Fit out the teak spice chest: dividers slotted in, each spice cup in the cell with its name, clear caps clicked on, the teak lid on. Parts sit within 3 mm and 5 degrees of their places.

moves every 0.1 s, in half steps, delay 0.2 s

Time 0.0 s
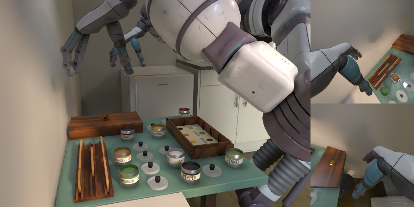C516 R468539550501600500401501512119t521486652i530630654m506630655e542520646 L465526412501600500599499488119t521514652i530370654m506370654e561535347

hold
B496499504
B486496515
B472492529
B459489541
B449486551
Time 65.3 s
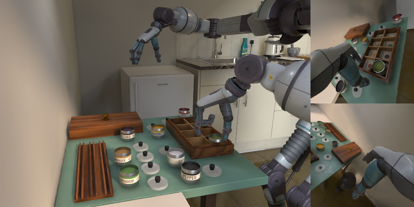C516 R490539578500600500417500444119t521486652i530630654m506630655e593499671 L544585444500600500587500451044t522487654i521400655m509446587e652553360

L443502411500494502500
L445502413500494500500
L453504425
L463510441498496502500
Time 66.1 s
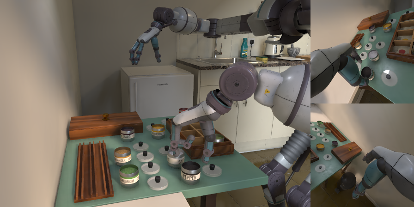C516 R490539578500600500417500444119t521486652i530630654m506630655e593499671 L523587412500600501590500456041t521485653i521400655m509446593e649548357

hold
hold
hold
L500520500
L500536500t500499500i500502500
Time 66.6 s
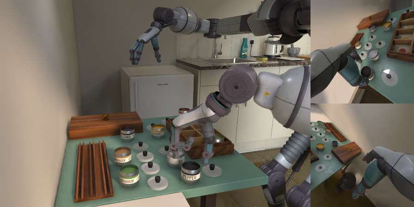C516 R490539578500600500417500444119t521486652i530630654m506630655e593499671 L523588412500600500590500456041t521485653i521400655m509446593e650548357

L500536500t500495500i500505500
L500522500
L500510500t500496500i500505500
Lt500496500i500505500
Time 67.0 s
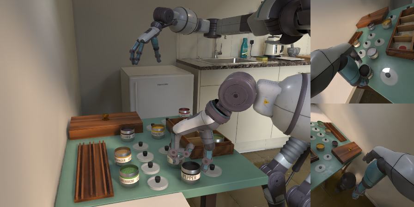C516 R490539578500600500417500444119t521486652i530630654m506630655e593499671 L523593412500600500590500456039t521483653i521402655m509446593e650550358

L500500500t500496500i500505500
Lt500496500i500505500
Lt501498500i501503500
Lt501494499i501506499m500500497
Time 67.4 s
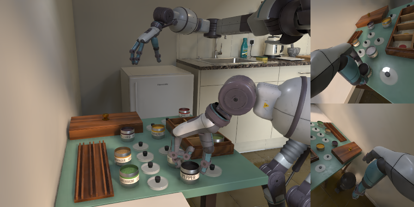C516 R490539578500600500417500444119t521486652i530630654m506630655e593499671 L523595412500600500590500456032t521479654i522408655m509446593e651550358

Lt501490498i501510498m500501496
Lm500500496
L500496500t500489499i501511499m500500496
L500474500m500500496e494484492
L500448504t501489499m500500496
L500430522
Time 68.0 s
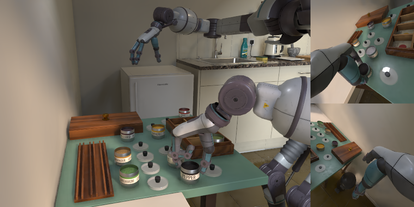C516 R490539578500600500417500444119t521486652i530630654m506630655e593499671 L523595412500600500590500456030t521478653i522409655m509446588e651550358

L501430548m500500496
L501450574500502498500
L501478594m500500496
L500494606500504500500
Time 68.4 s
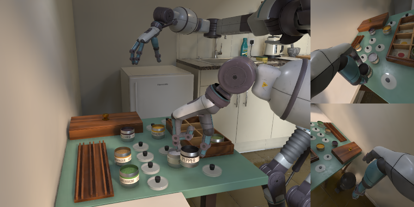C516 R490539578500600500417500444119t521486652i530630654m506630655e593500671 L523581417499600500590501456030t521478653i522409655m509446583e647547357

L500498606m500499498
L500498604500504500500
L500500606
L500500606500502500500
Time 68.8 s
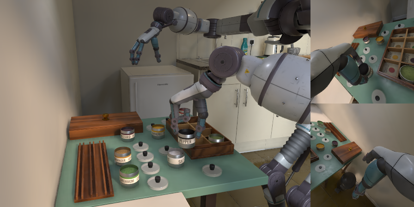C516 R490539578500600500417500444119t521486652i530630654m506630655e593500671 L523578439500600500589500454030t521478653i522409655m509446579e636553364

L500500606500504500500
L500500606
L500498606
L500498604500502502500e443522559
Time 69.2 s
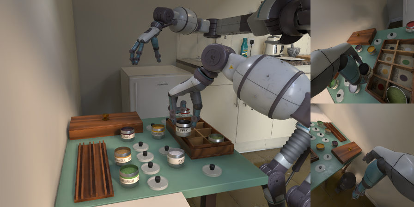C516 R490539578500600500417500444119t521486652i530630654m506630655e593500671 L524579462500600500587500452031t521478653i522409655m509445579e624561374

L500500606502504502500e443520561
L500500606502504500500
L500500602500504500500
L501502590
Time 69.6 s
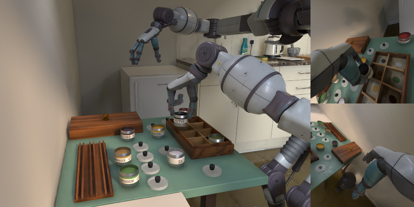C516 R490539578500600500417500444119t521486652i530630654m506630655e593500671 L524579485500600500587500450031t521478653i522409655m509445579e611566388

L501506572500502500500
L501508542
L500508516
L500506502
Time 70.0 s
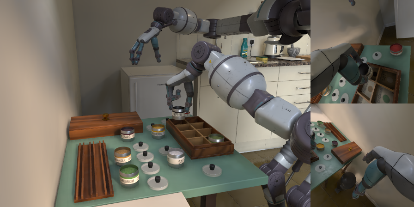C516 R490539578500600500417500444119t521486652i530630654m506630655e593500671 L524579504500600500586499448031t521478653i522409655m509445579e602570402

hold
hold
hold
hold
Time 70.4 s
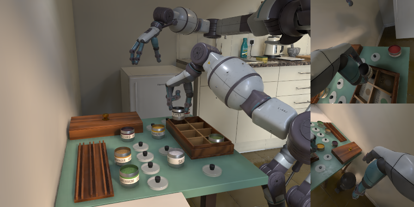C516 R490539578500600500417500444119t521486652i530630654m506630655e593500671 L524581506500600500586500448031t521478653i522409655m509445579e601571403

hold
L500518496
L500538496
L502548496
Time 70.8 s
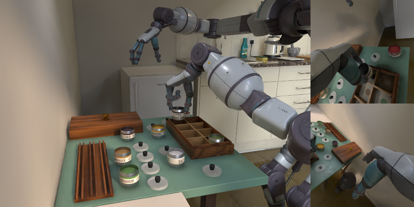C516 R490539578500600500417500444119t521486652i530630654m506630655e593500671 L524581506500600500586500448031t521478653i522409655m509445579e601571403

L500544498t500492499i501508499m500499500
L500532500t500497500i500503500m500499500
L500518500t500501500i500499500m500501500
L500506500m500501500
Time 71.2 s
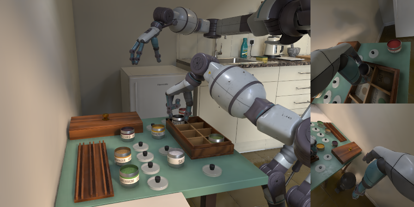C516 R490539578500600500417500444119t521486652i530630654m506630655e593500671 L524590506500600500586500448031t521478653i522409655m509444579e606574403

Li500498500
L498500500t501500500
L498498500t500502500i499495500
L498496500t500504500i499493500
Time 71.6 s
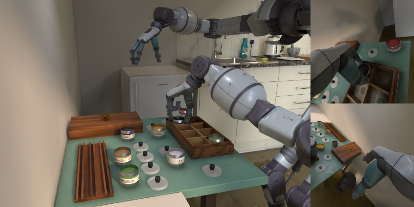C516 R490539578500600500417500444119t521486652i530630654m506630655e593500671 L524592506500600500585500448033t521480654i522409655m509445579e607575403

Li498492500
Li498492500
Lt500499500i498492500
Lt500498500i499492500
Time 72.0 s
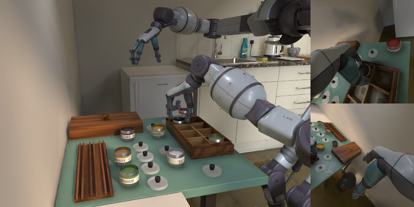C516 R490539578500600500417500444119t521486652i530630654m506630655e593500671 L524591506500600500585500448038t521484654i522407655m509445579e607575403

L494488496
L490470494t501500500i499493500m500500502
L470464480500502500500t500502500i500496500m500501507e478472488
L445476461500506500500i501500500m500502509
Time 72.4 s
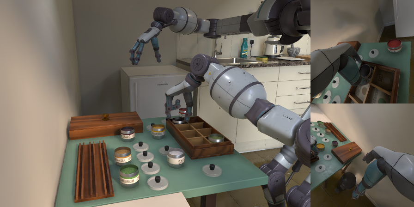C516 R490539578500600500417500444119t521486652i530630654m506630655e593500671 L523589505500600500586500448040t521483654i521399655m509445579e606574403

L427488447500510500500i501503500m500501509
L425498445500510500500m500499507
L433504451500508500500
L449512463500506500500
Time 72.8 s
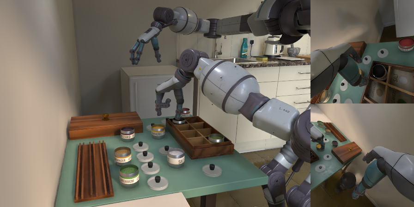C516 R490539578500600500417500444119t521486652i530630654m506630655e593500671 L511585497500600500583500444041t521484654i521399655m509447589e602568399

L470512480m500500501
L490510492
L500508498
L500504500
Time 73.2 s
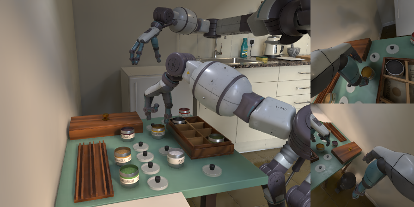C516 R490539578500600500417500444119t521486652i530630654m506630655e593500671 L502587490500600500581500441042t521484654i521399655m509446592e599564398

hold
hold
hold
L500520500
L500538500t500499500i500501500
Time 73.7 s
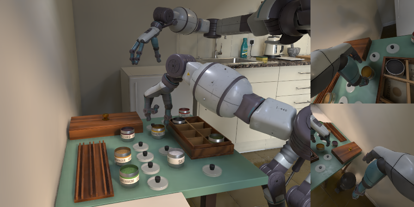C516 R490539578500600500417500444119t521486652i530630654m506630655e593500671 L502588490500600500581500441042t521484654i521399655m509446592e600565398

L500536500t500496500i500505500
L498522500
L500512500t500496500i500505500
Lt500496500i500506500
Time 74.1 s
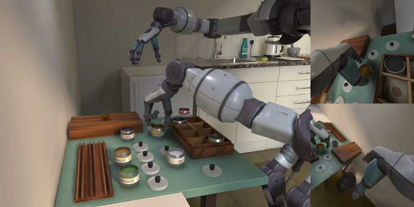C516 R490539578500600500417500444119t521486652i530630654m506630655e593500671 L501594490500600500581500441038t521482654i521402655m509446592e601567398

L500500500t500496500i500506500
Lt500496500i501506500
Lt500499499i500503499
Lt501495499i501506499m500500499
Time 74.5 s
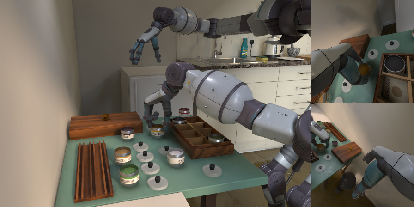C516 R490539578500600500417500444119t521486652i530630654m506630655e593500671 L501595490500600500581500441032t521479654i522408655m509446592e602568398

Lt501491498i501509498m500501496
Lt501489499i501509499
L500496500t501489499i501510499m500500496
L500474500m500500496
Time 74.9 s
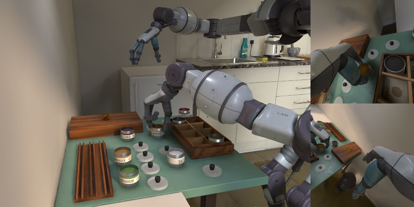C516 R490539578500600500417500444119t521486652i530630654m506630655e593500671 L501595490500600500581500441030t521478653i522410654m509446590e602568398

L504448498m500500496
L518430490m500500496e490472478
L536428479500502500500
L561450465500506500500m500500496
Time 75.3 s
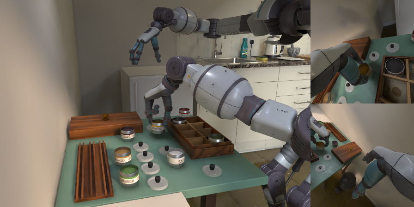C516 R490539578500600500417500444119t521486652i530630654m506630655e593500671 L502589490500600500581500441030t521478653i522409655m509446586e601566398

L581478453500508498500
L589494447502508498500
L587500449502508498500m500499498
L577506457500508498500
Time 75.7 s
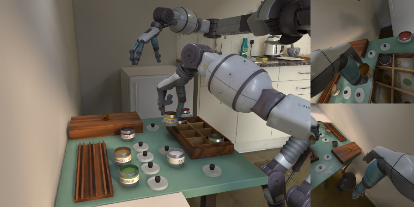C516 R490539578500600500417500444119t521486652i530630654m506630655e593500671 L516578481499600500578501438030t521478653i522409655m509446581e607562388

L561508465
L536510479m500499499
L514510492
L502506498500502498500
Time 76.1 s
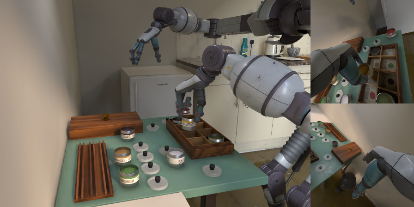C516 R490539578500600500417500444119t521486652i530630654m506630655e594500671 L531579473499600500576501435030t521478653i522409655m509445579e622561376

hold
L498500500500500498500
hold
hold
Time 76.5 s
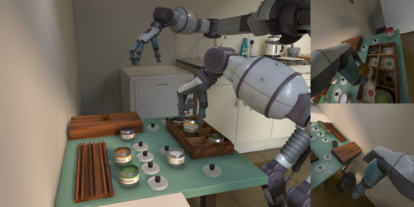C516 R490539578500600500417500444119t521486652i530630654m506630655e593500671 L532581472500600500575500434030t521478653i522409655m509445578e624561375

hold
L500518498
L502536496
L502546496
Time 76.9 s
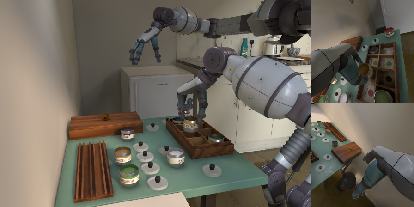C516 R490539578500600500417500444119t521486652i530630654m506630655e593500671 L532581472500600500575500434030t521478653i522409655m509445578e624561375

L500544498t500493499i501508499
L500534498t500498500i500503500
L500520500t500501500i500499500
hold
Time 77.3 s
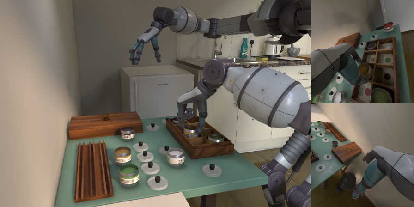C516 R490539578500600500417500444119t521486652i530630654m506630655e593500671 L532590472500600500575500434031t521478653i522409655m509445578e627564375

Lt500501500i500499500
L500498500
L500496500t500503500i499497500
Lt501504500i500496500
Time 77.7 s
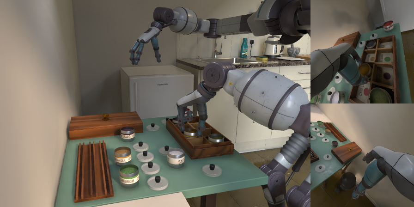C516 R490539578500600500417500444119t521486652i530630654m506630655e593500671 L532592472500600500575500434033t521479653i522407655m509445578e628565376

Li500497500
Lt500501500i500498500m500500502
Lt500499500
L498496498t500498500i500498500
L492478496i500498499
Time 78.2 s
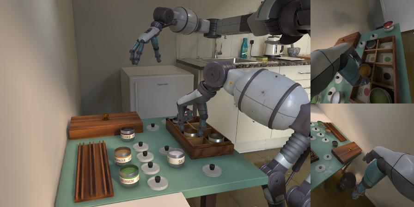C516 R490539578500600500417500444119t521486652i530630654m506630655e593500671 L532591472500600500575500434038t522483653i521404655m509445579e628564375

L480460488t499500500i500498499m500501501
L450464471500498500500t500503500i500496500m500501506
L421478457500496500500t500503500i500497500m500501509
L407490449500496500500
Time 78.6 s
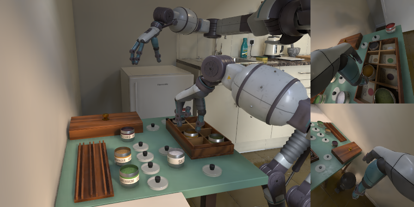C516 R490539578500600500417500444119t521486652i530630654m506630655e593500671 L529586470500600500575500434038t521482653i521402654m509445581e626563375

L405496445500496500500m500500506
L405500445500496500500e458478507
L407500447500496502500m500500503
L407498447498496502500
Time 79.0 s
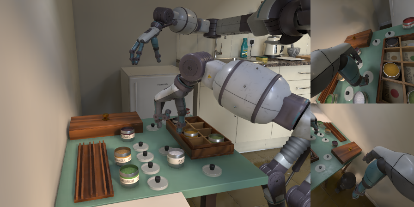C516 R490539578500600500417500444119t521486652i530630654m506630655e593500671 L509584458501600500577500436041t522484653i521400654m509446591e617559377

L407498447498494502500
L407500449
L409506449500496502500
L421512455500496502500
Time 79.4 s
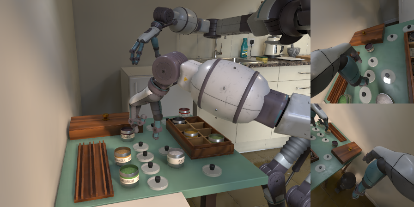C516 R490539578500600500417500444119t521486652i530630654m506630655e593500671 L488584446501600500579499439041t522484653i521400654m509446593e607554380

L437518463498496502500
L464520479
L488514494
L500510498
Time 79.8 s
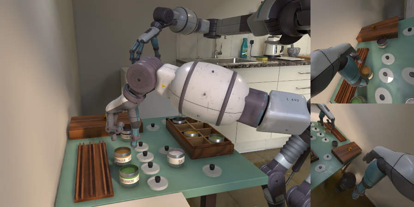C516 R490539578500600500417500444119t521486652i530630654m506630655e593500671 L472587438501600500580499441041t522484653i521400654m509446593e597551386

hold
hold
hold
hold
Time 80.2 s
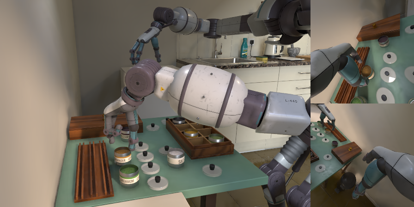C516 R490539578500600500417500444119t521486652i530630654m506630655e593500671 L472588437500600500581500441041t522484653i521400654m509446593e597551387

L500518502
L500536502t500498500i500502500
L498536502t500495500i500505500
L498520502
L500510502t500496500i500505500
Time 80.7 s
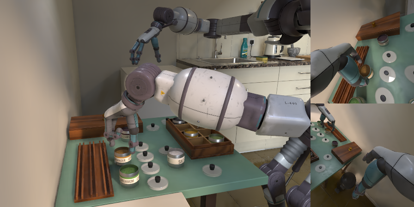C516 R490539578500600500417500444119t521486652i530630654m506630655e593500671 L472592437500600500581500441041t522484653i521400654m509446593e597553388

Lt499496500i500505500
Lt500496500
Lt500496500i500504500
Lt500498500i500502500
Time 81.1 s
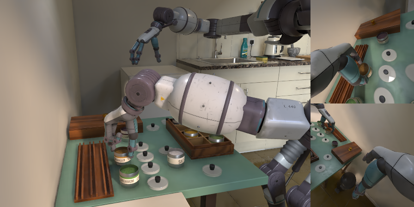C516 R490539578500600500417500444119t521486652i530630654m506630655e593500671 L472595438500600500581500441033t521479653i521406654m509446593e598554388

Lt501495499i501506499m500500497
Lt501491499i501509499m500501496
Lm500501496
L500496500t501489499i501510499m500500496
L500472500m500500496
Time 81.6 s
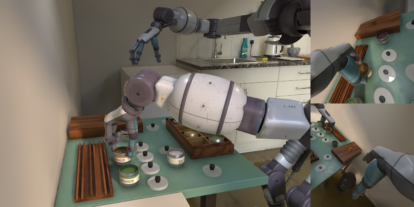C516 R490539578500600500417500444119t521486652i530630654m506630655e593500671 L472595438500600500581500441030t521478653i522408654m509447590e598554388

L504444502m500500496e496476486
L520428516i501511498m500500496e500474480
L539428535
L561454555500502500500m500500496
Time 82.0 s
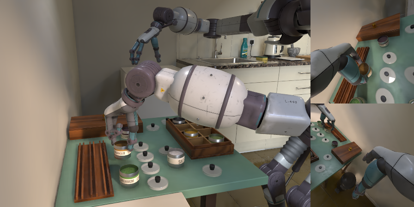C516 R490539578500600500417500444119t521486652i530630654m506630655e593500671 L472587438500600500581500441029t521477653i522408655m509447585e597552387

L575480569500504500500
L581498573502506498500
L581498575m500498498
L581500575500504498500
